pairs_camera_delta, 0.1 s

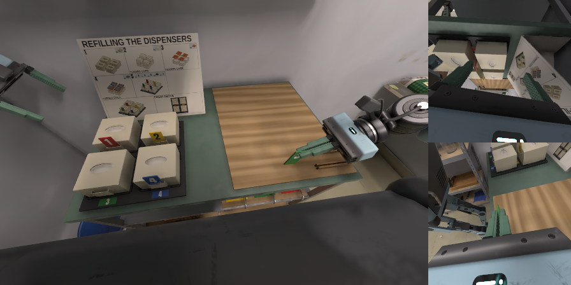R 237 26 380, -84 40 37, -13 -81 56, 3. L -490 -122 424, 57 41 72, 1 -87 49, 110. Base. Head -8 55. Camera 1303, 0 -57 -82

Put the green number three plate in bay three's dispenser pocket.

R: position x=-64 y=+2 z=-12 rotation rx=+0.0 ry=-1.2 rz=+0.9 grip=-3 | L: position x=+0 y=+0 z=+0 | base forward=+0 left=+0 turn_left=+0.0
